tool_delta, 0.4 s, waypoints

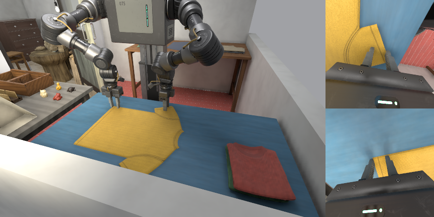R -286 512 832, 0 100 0, 95 0 -30, 32. L 13 512 811, 0 100 0, 30 0 95, 32. Base. Camera 527, -1 54 84, 100 1 0

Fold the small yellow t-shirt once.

R500500504500500500499 L500500504500500500500
